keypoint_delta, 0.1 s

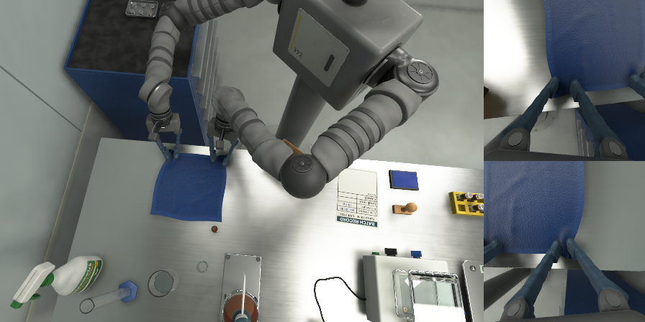R -224 915 338, 3 90 -44, -100 -1 -8, 12. L -52 914 321, -14 91 -40, -95 0 32, 26. Camera 935, 3 95 32, 100 -3 0

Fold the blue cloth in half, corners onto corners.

R504504497495500501504500501 L496504496509500498491500504
